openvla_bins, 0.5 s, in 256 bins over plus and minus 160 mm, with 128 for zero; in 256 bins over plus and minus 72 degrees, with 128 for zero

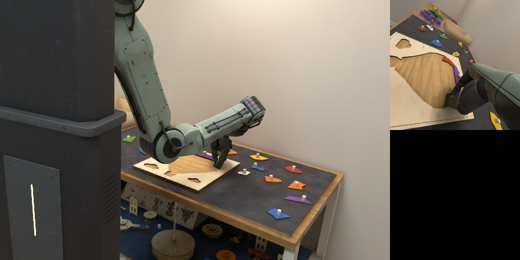R 87 110 1365, -9 94 34, -47 -34 82, 0, tips 20 43 148, 22 70 149, 8 53 79, -13 50 70. Base. Camera 579, 8 -94 -32

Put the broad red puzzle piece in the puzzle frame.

128 128 128 128 128 128 16 127 121 129 127 136 129 128 129 132 128 127 133 128 128 128
